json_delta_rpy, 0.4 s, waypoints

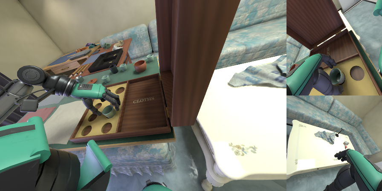R 438 -234 983, 0 0 -100, 100 0 0, 96, tips 15 -12 123, 21 106 124, 4 106 125, -13 107 122, -28 104 102. L 293 383 810, -1 1 -100, -80 60 2, 60, tips 15 -9 125, 24 -85 126, 6 -85 126, -10 -41 65, -22 -40 58. Base. Head 42 25. Camera 250 62 1064, 44 61 -66, 61 -74 -28

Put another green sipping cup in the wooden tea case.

{"right": {"position": {"x": -0.2, "y": -0.2, "z": -0.5}, "rotation": {"roll": 0.0, "pitch": -0.1, "yaw": 0.0}}, "left": {"position": {"x": 0.2, "y": 0.0, "z": 9.7}, "rotation": {"roll": 0.0, "pitch": 0.0, "yaw": 0.4}, "thumb": {"thumb_x": 0.0, "thumb_y": -0.1, "thumb_z": 0.0}, "index": {"index_x": 0.0, "index_y": -0.2, "index_z": 0.0}, "middle": {"middle_x": 0.0, "middle_y": -0.2, "middle_z": 0.0}, "ring": {"ring_x": 0.0, "ring_y": 1.0, "ring_z": 1.2}, "little": {"little_x": 0.5, "little_y": 1.0, "little_z": 1.5}}, "head": {"pan": -0.2, "tilt": 0.2}}
